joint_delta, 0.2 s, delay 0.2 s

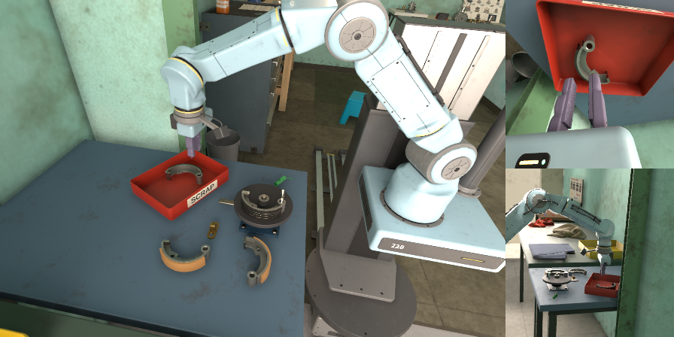R joints 72 42 -16 77 -8 73 -11, 158 -595 879, 0 -1 -100, 99 -15 0, 18. Torso joints 399. Camera 703 -364 1273, -79 -11 -61, -18 98 6

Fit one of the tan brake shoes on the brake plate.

R356435433642561426780500
